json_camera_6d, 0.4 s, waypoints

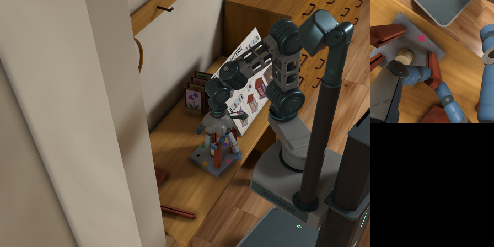R 124 77 1725, 6 72 69, -69 53 -49, 15, tips 0 -16 157, 99 0 155, 0 18 156, -99 0 155. Base. Camera 2224, -6 -71 -70
{"arm": {"position": [0.124, 0.077, 1.725], "rotation": [0.719, 0.453, -0.527, -0.692, 0.530, -0.490], "gripper": 0.015, "thumb": [0.000, -0.016, 0.157], "index": [0.099, 0.000, 0.155], "middle": [0.000, 0.018, 0.156], "ring": [-0.099, 0.000, 0.155]}, "base": [0.000, 0.000, 0.000]}

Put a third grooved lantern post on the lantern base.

{"arm": {"position": [0.121, 0.078, 1.730], "rotation": [0.723, 0.453, -0.521, -0.688, 0.534, -0.491], "gripper": 0.001, "thumb": [0.000, -0.009, 0.154], "index": [0.098, 0.000, 0.156], "middle": [0.000, 0.008, 0.152], "ring": [-0.098, 0.000, 0.156]}, "base": [0.000, 0.000, 0.000]}
